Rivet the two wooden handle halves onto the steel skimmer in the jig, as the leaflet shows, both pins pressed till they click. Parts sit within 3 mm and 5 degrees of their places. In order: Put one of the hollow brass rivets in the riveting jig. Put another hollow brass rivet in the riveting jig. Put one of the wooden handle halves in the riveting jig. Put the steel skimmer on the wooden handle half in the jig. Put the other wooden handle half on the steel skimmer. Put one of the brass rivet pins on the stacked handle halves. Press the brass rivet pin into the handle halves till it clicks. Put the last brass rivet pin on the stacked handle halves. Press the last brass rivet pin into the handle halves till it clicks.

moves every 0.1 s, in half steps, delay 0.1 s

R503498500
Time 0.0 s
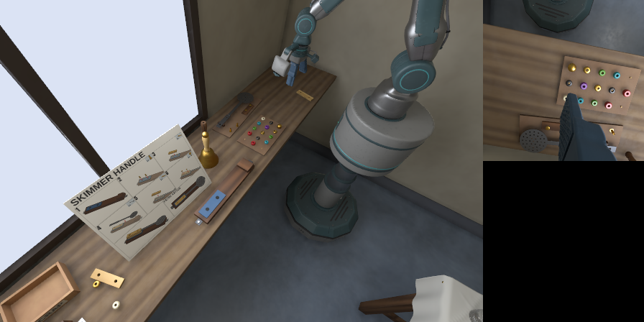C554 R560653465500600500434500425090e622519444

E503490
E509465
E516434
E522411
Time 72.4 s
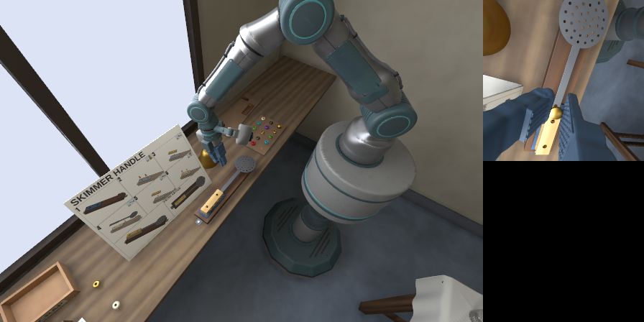C554 R485684367524596485579472446012e532550375

R476560398499504503500
R482570426
R490564459499502503500
R497546484
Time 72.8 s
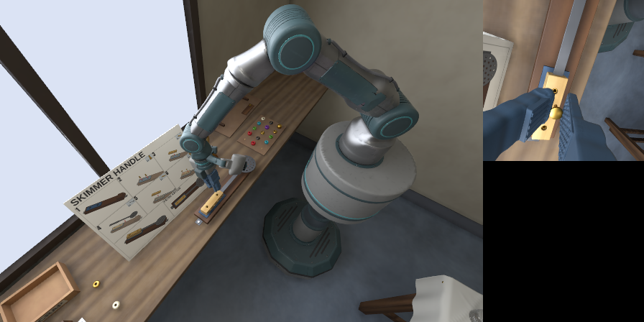C554 R481697350523596485579472445012e525561366

R501524497
hold
R502498499
hold
hold
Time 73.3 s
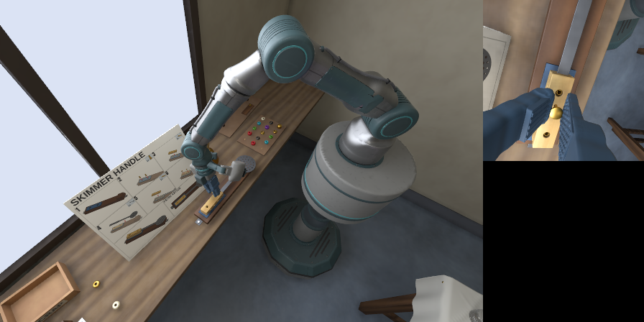C554 R480701350522596485579473445012e524563365

hold
R510506503
R517512505
R515514505
R510510505
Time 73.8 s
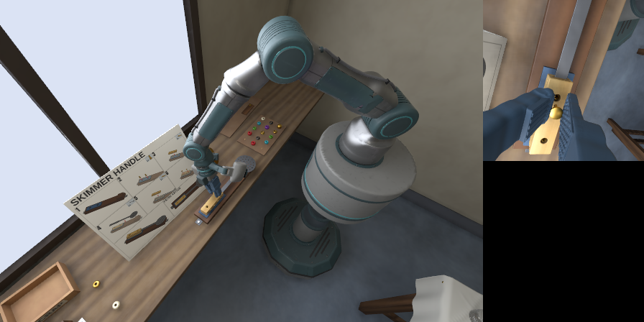C554 R482703351522596484579473445012e523564365

R507508502
R504506501
R504506501
R503506501
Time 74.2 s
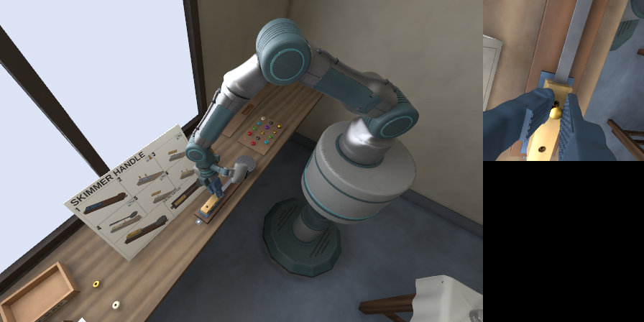C554 R483705351522596485579473445012e523565366

R502504499
hold
hold
R502498499
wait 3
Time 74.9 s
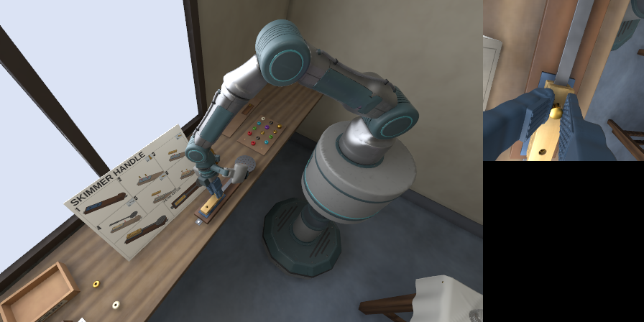C554 R483706351522596485579473445012e522565366

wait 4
R503498501500500500510
R503498501500500500506
hold
hold
hold
